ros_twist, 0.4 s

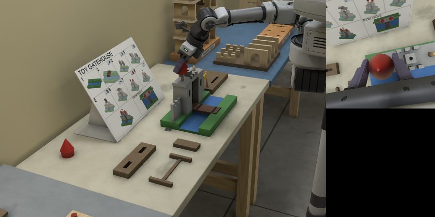R 756 -45 223, 48 10 -87, 20 -98 0, 48. Base. Camera -174 1211 839, 56 -69 -45, -79 -62 -4

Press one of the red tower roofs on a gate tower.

twist: {linear: {x: 0.009, y: -0.025, z: -0.013}, angular: {x: 0.00, y: 0.00, z: 0.00}}
gripper: {position: 0.038}
cmd_vel: {linear: {x: 0.000, y: 0.000}, angular: {z: 0.000}}
